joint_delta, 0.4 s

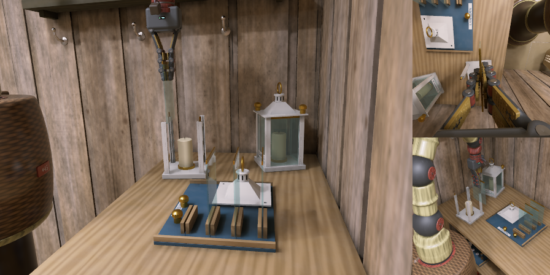R joints -16 7 26 102 -1 46 -67, 523 143 340, 0 -1 -100, -99 10 0, 2. Torso joints 411. Base. Camera 636 -793 365, -1 97 -22, 100 0 -4

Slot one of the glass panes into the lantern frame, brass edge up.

R394506486476507530584498 B500500500
